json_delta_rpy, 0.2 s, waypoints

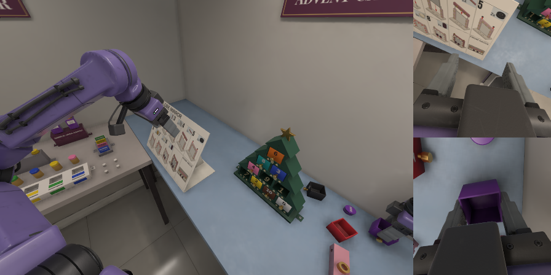R 552 -463 899, 0 0 -100, 86 -51 0, 55. L 439 299 1200, 45 -12 -88, -25 -97 0, 72. Base. Camera 130 33 1467, 72 30 -62, 38 -93 0

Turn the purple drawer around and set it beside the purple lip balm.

{"right": {"position": {"x": -0.2, "y": -0.3, "z": -12.8}, "rotation": {"roll": 0.1, "pitch": 0.3, "yaw": 0.4}, "grip": 0.56}, "left": {"position": {"x": 0.1, "y": 0.0, "z": -0.1}}}
